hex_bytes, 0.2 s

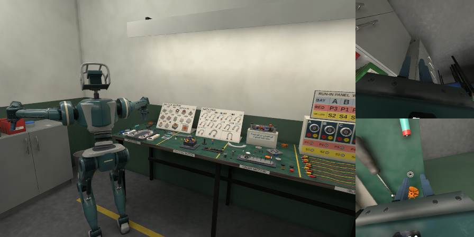R -390 544 2205, 0 100 1, -90 -1 43, 30. L -1365 483 1528, -26 96 -5, 31 3 -95, 22. Base. Camera 611, 0 23 97, 100 -2 0

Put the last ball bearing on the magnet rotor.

7CF7728BE7F67F5800BA9800800800800800800CD2800800800
